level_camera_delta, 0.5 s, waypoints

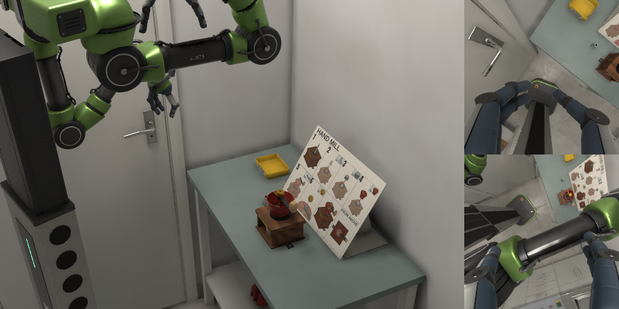R -163 478 1355, 3 100 4, 99 -4 11, 126, tips 0 -75 146, 12 74 147, -12 74 147. L -261 920 1732, 6 98 17, 82 5 -58, 34, tips 0 26 146, 12 -25 147, -12 -25 147. Base. Camera 2103, -2 54 84, 100 4 0

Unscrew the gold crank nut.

R501500499500500500500 L501500499500500500499t500500500i500500500m500500500 B510420446
